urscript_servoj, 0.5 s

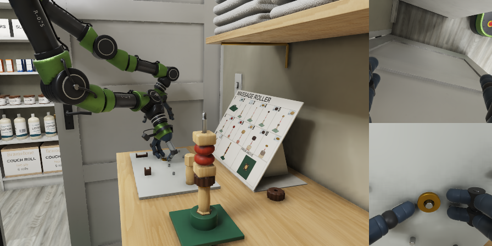R joints -25 13 70 -38 -87 -72, 527 -83 11, 8 6 -99, -22 97 4, 36, tips 0 -26 129, 12 26 131, -12 26 131. L joints 2 47 28 -1 -116 -2, 636 242 108, 0 0 -100, -100 0 0, 126, tips 0 75 145, 12 -74 147, -12 -74 147. Torso joints 816. Base. Camera 141 -995 378, 45 87 -22, 89 -46 -1
servoj([-0.4384, 0.2230, 1.2133, -0.6600, -1.5220, -1.2593]) # right
rq_move(183) # right
set_thumb([0.000, -0.026, 0.129]) # right
set_index([0.012, 0.026, 0.131]) # right
set_middle([-0.012, 0.026, 0.131]) # right
servoj([0.0327, 0.8285, 0.4951, -0.0244, -2.0211, -0.0371]) # left
rq_move(0) # left
set_thumb([0.000, 0.075, 0.145]) # left
set_index([0.012, -0.074, 0.147]) # left
set_middle([-0.012, -0.074, 0.147]) # left
set_torso([0.816])
set_base([0.000, 0.000, 0.0000])

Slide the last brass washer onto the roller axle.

servoj([-0.4376, 0.2228, 1.2071, -0.6558, -1.5168, -1.2577]) # right
rq_move(204) # right
set_thumb([0.000, -0.022, 0.129]) # right
set_index([0.012, 0.020, 0.131]) # right
set_middle([-0.012, 0.020, 0.131]) # right
servoj([0.0330, 0.8324, 0.4887, -0.0244, -2.0187, -0.0373]) # left
set_base([0.000, 0.000, 0.0006])
